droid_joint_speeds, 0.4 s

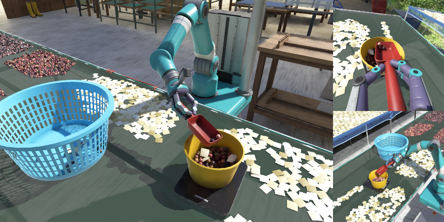R joints -4 21 105 65 60 -56, 513 207 179, 38 80 -46, 92 -31 23, 11, tips 0 -12 121, 10 9 122, -10 16 122. Torso joints 507. Camera 1053 545 608, -65 -52 -55, -62 79 -2

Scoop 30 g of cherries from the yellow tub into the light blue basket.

[0.00, 0.00, 0.00, 0.00, 0.00, 0.00, 1.00, 0.000, 0.000, 0.000, 0.000, 0.000, 0.000, 0.000, 0.000, 0.000, 0.000]
